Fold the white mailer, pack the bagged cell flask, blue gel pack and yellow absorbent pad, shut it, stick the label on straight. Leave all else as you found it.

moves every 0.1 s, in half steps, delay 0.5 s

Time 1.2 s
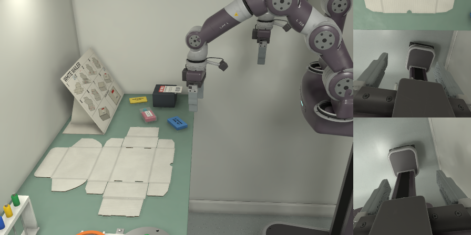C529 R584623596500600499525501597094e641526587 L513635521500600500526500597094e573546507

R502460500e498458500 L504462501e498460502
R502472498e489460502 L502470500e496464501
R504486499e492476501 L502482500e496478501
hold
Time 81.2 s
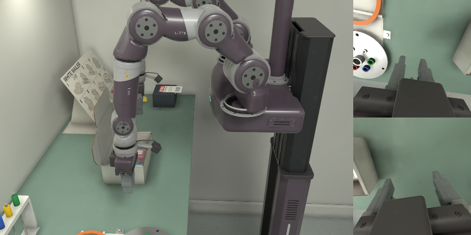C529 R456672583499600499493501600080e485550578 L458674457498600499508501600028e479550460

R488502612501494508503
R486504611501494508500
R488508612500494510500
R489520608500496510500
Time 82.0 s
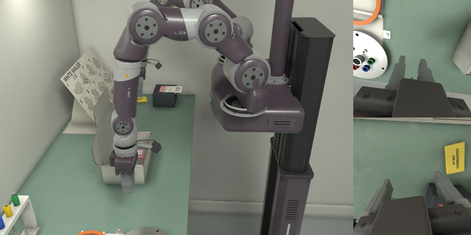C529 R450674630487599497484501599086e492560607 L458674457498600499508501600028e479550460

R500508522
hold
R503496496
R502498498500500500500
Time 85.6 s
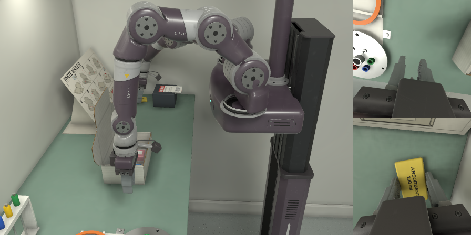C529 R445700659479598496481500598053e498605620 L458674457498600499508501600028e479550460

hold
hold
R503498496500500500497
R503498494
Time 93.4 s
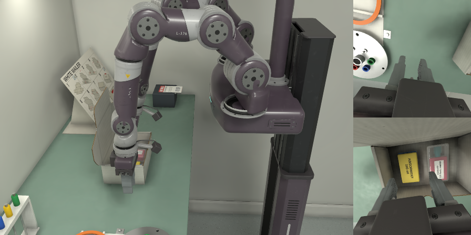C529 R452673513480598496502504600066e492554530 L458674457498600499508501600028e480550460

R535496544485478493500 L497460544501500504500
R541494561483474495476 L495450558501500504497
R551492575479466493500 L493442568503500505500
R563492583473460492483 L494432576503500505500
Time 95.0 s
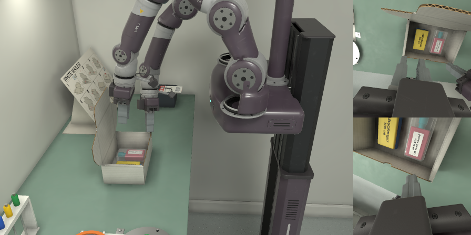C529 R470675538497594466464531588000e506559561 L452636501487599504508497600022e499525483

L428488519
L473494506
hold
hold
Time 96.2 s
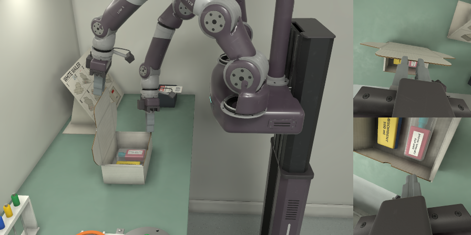C529 R470675538497594466464531588000e506559561 L431622519478597509508492599019e496527490

R500498498
hold
hold
R498516498 L504506499
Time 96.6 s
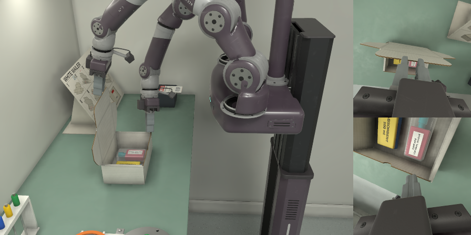C529 R470675538497594466464531588000e506559561 L431622519478597509507492599019e496527490

R496534497 L504516501
R498532498 L502520500
R500520500 L500520500
L502518498
R504506501 L508518499
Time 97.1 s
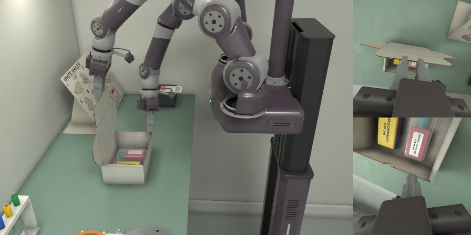C529 R470675538497594466464531588000e506559560 L431622519478597509507492599019e496527490

L527520498
L547528496500502498500
L558538495
L556548495503500496500
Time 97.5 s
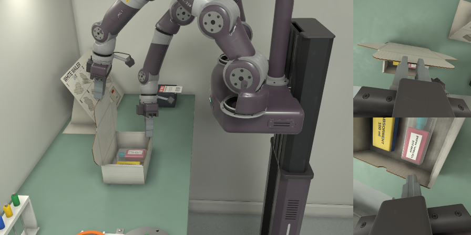C529 R469680538497594466464531588000e503564560 L431626519478597509507492599019e495529491

L535552494
L519548493
L513550494
R502506500 L511550496500500500503
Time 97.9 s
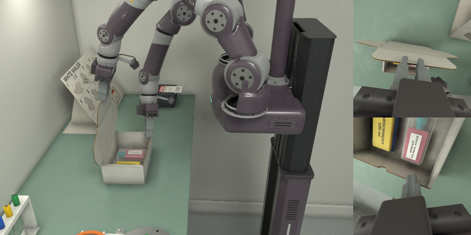C529 R469680538497594466464531588000e503565560 L435627519477597509508492599019e497527491

L507548497
L500544498
L496534497
L496514497
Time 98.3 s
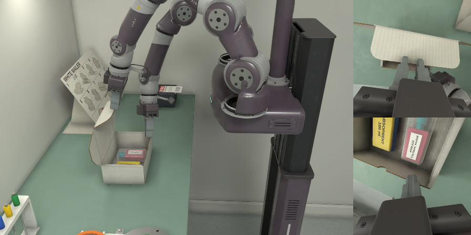C529 R469681538497594465464531588000e503565560 L444636518478597511508491599018e497528492

L496464497
R504504501 L498414498500502500500
R504490501 L498400488500512500500
R503470505502496500510 L496414475498524500503
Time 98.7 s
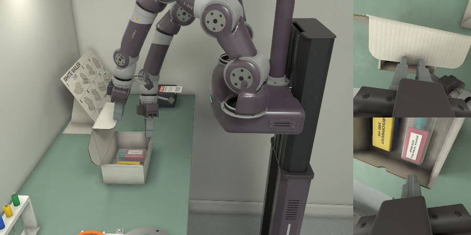C529 R469681538497594465464531588000e503565560 L445646518478597510508491599021e493534494

R497448530503478507509 L491450458498542502500
R488434559506456513510 L489482443498558502505
R486430573508446515500 L488500435498564502500
R484430574508442513516 L486504435497566504500
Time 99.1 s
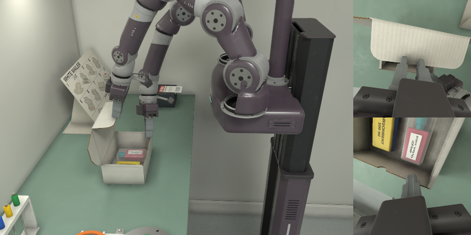C529 R469681538497594465464531588000e503564560 L444640517478597511509491599021e496530492

R477432565508442513500 L488504435497566504500
R465436551510442516508 L488504435498566502505
R450442532510444516500 L486510439498566502500
R438448518508444513509 L482520446497566504506
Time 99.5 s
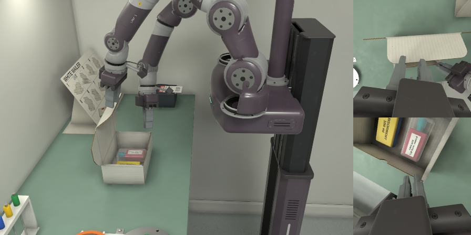C529 R468673542498594466454529584008e506557563 L442628511480597514531492595026e500524484

R429452511508444513500e466494498 L476536462497566504500
R423456510508446515500e451488500 L468550472495566503505e469528493
R414474508504462511500 L465556480495564503500
R414496506503480507500 L466556482498560502500
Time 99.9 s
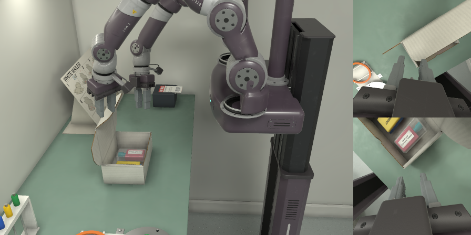C529 R462657557500596471417516554032e508549569 L439629495489597522576494565031e496526475

R445504503 L480536489500538502500
R482500501
hold
L508496501500500502500
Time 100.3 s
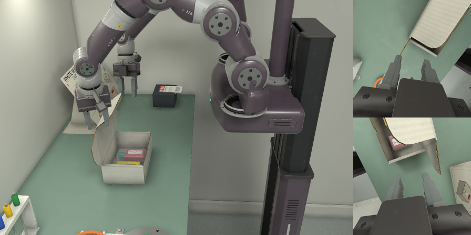C529 R446647560500597476401504516041e501547569 L433636486498597524598497522042e486534471

hold
hold
hold
hold
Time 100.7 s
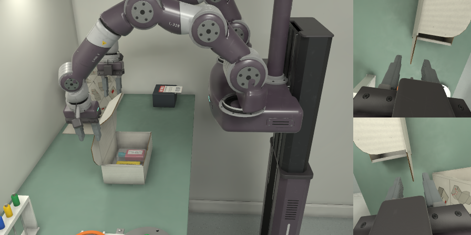C529 R433647560500597478400502507041e493552569 L428645484504597523600498493042e479543469

R502498500 L502496500
hold
L502498502
hold
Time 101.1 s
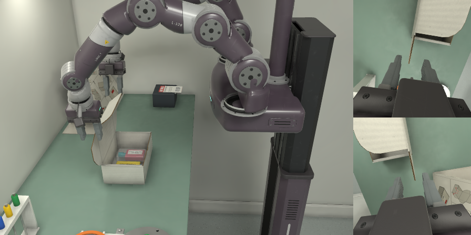C529 R434646561500597478400501508041e493552569 L429644484503597523600498493042e479543470

hold
hold
R500522490498500498492 L501526506498500498490
R499546480499498496473 L500550512498500498472
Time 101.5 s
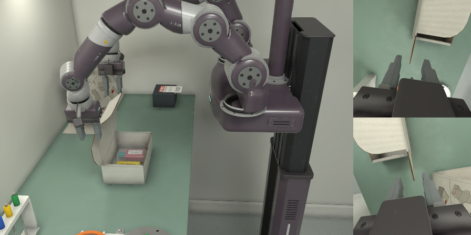C529 R434647561500597478400501508041e493552569 L428644484503597523600498493042e479543470

R497552481 L500554514
R498542488500500500492 L500542510500500500492
R503524494 L505524505
R509514495500502500500 L508512503
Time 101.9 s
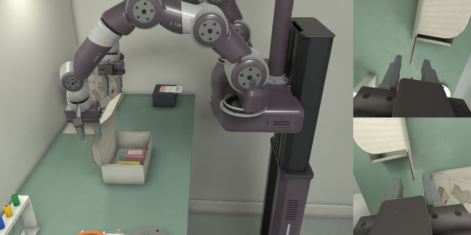C529 R434647561500597478400501508041e493552569 L428644484503597523600498493042e479543470

R507508497498510500500 L508506501502490498500
R509504497492520497504 L508502501507480495504
R517502497487536492500 L516500501512464490500
R523500494482550487505 L524498502515450484504
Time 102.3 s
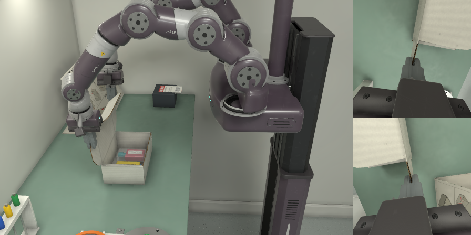C529 R433656557502597477400503507004e489559567 L427654486505597522600497493004e475550471

R528496488479558480500 L530496505518442479500
R529494484477562478500 L531494509518438475500
R528494480478564474500 L530494515519436471500
R524494478479564470503 L527494521517436468504
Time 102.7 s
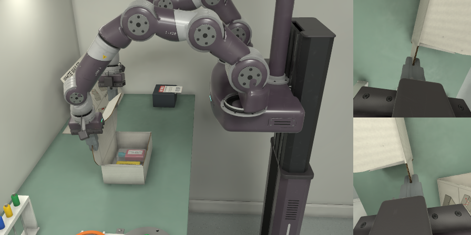C529 R434658557501597475401505514004e489560568 L429656487505597525600495500004e475551471

R518494475481564468500 L522494524514436466500
R513494472483564465500 L518494527510436463500
R509494471486564463500 L514494529506436461500
R505496470490562462500 L510496528504436460503
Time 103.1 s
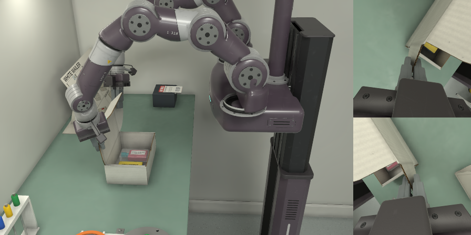C529 R439657555500592461416521550009e492558571 L434656488505592538590479538008e476550467

R502496474494560463500 L506496525502438462500
R502498476496554465500 L502496523500446465500
R503498484496534477492 L502496514500468478500
R503500492495512491497
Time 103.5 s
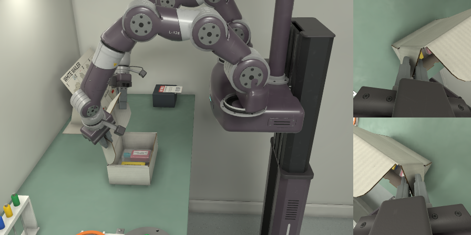C529 R443656550499586449455545578014e492557572 L438655493506586550555456570013e477550465

hold
hold
R503502496496498497509
R503502496
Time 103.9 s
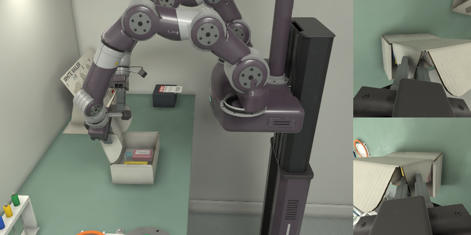C529 R442655544498585447505553585016e491555571 L439654498506584553506446584018e476549467

Re480488501
Re480486501
Re484488501
Re486490502
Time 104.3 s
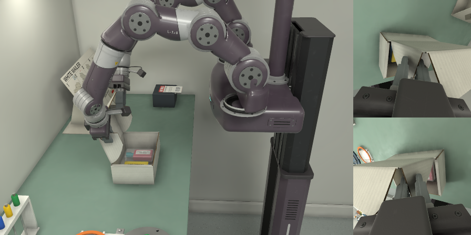C529 R442655544498584446512553584017e491555570 L439654498507584554500446584018e476549467

Re486490502
R507502497500498502508e488490502 L506500503502500502500e500504500
R521502495498498512500e502478500 L520502503502498512500
R538504492498500524500 L538506502504496523500
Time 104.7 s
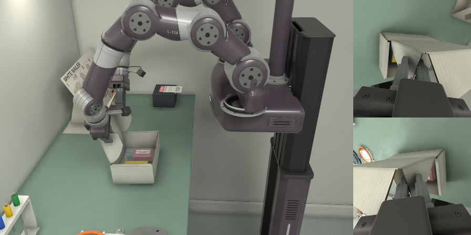C529 R442655544499584446513554583017e490555571 L439654498507584554500446584018e476549467

R556514491500500536500 L559514499504498535500
R567526489501498543500 L569524499505500543500
R566538491503496545500e541512497 L569538499503502545500e542522493
R558548491503498545500 L561548500503502545500
R544556493503498543500 L547554500501502543500
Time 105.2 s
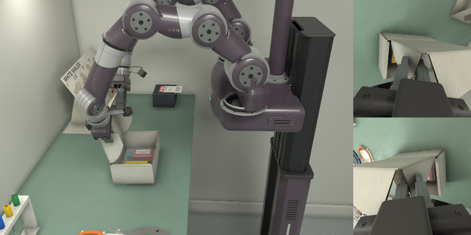C529 R443655544496584446511554583017e490552571 L440654498503584554500446584018e478548467

R535556494502498539500 L538556500502502539500
R527550494502498525500e512556500 L530550501500502524500
R519544493502498511500e486538500 L522542502e502532498
R513534494502498502508 L513534504
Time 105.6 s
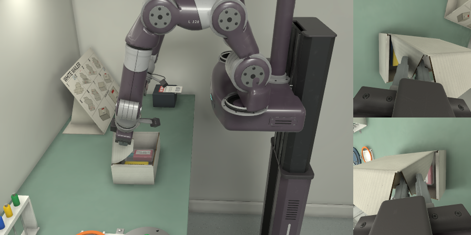C529 R456659542471580447495554584018e502550570 L453658498477580556515446583019e488547466

R507522495e482516499 L507522505500504500497
R500498500502498500508e483496503 L500498502
R493478503 L494478497
R489466506500498498508 L487466496500500498500
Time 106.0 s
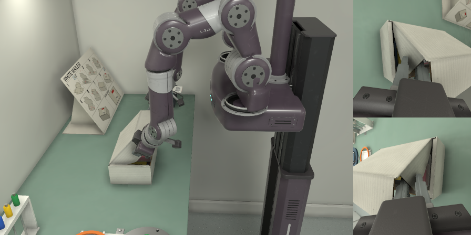C529 R465669542452571448482550585017e510562570 L461667498458571557528451582018e494559465

R489468506499498496500 L487468496501500496500
R489470504497498491500 L488472498501502492500
R489476502498500489510 L488478498500502488504
R493486503499500492505 L492488499
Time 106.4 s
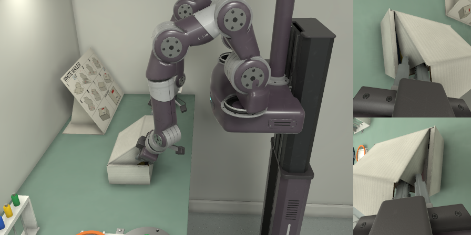C529 R467674541450570449481549585015e507564570 L464673498457570557529451582016e493563465

R500496502 L500496498501500496500
R513500504 L513498494
R527498506 L526498490
R536494514 L535494483
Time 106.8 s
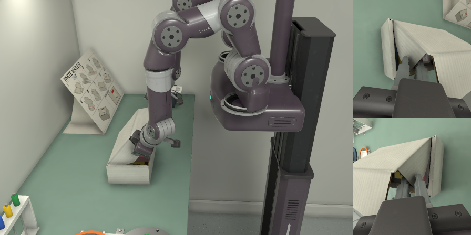C529 R464668542453572449482549585015e506558571 L461667497459572556528451583015e493556464

R539488523 L535486473
R532464540 L527464458
R524446549 L515446448
R515460535 L508458463
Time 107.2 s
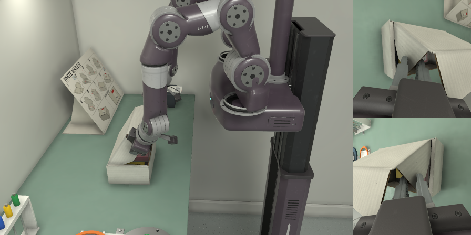C529 R463666543456574448485551585020e506556571 L460665496463574557525449582020e493554464

R504484513
hold
hold
hold
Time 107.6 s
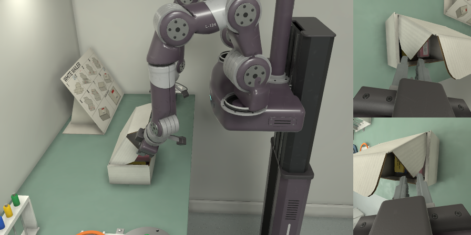C529 R470662549456573448485551585020e510552575 L466661490463574557525449582020e497550458

hold
R464504508505500483495 L516456499490500486491
R425510514508498465490 L530416505481500470488
R406512519509498457500 L527418531477500466500
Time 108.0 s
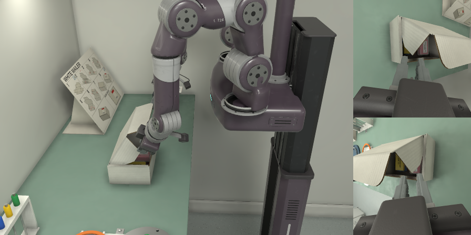C529 R472657553456573448485551585020e513547578 L467656485463574557525449582020e499545455

R406514519511500455487 L518444562479500468500
R407512511511500457500 L508472586482500471500
R414512496512500463500 L504490602486500475495
R444512456508502477500 L503500608487500478500
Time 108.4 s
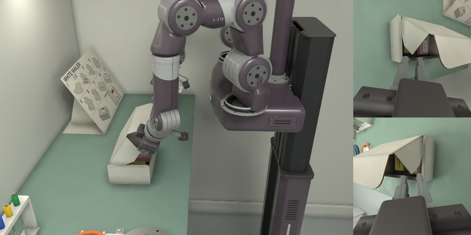C529 R471658553457574448485551585020e510546578 L468655485464575556525449583017e501541456

R477510417504502490495 L504504602489500482500
R495508396 L510524564494500489500
R500508391 L518546523
R498510390 L533562499
